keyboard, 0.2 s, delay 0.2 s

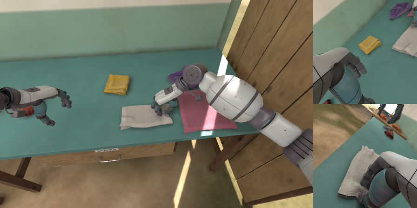R 38 626 446, -2 100 0, -100 -2 -9, 17, tips 21 38 154, 30 76 155, 6 76 154. L -392 507 356, 0 100 0, -29 0 -96, 71, tips 21 -13 153, 30 -104 155, 6 -104 155. Base. Head -6 52. Camera 1451, 0 78 62, 100 0 0

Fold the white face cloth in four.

R> a2 x17 thumb 0 3 -1 index 0 -3 -1 middle 0 -4 -1
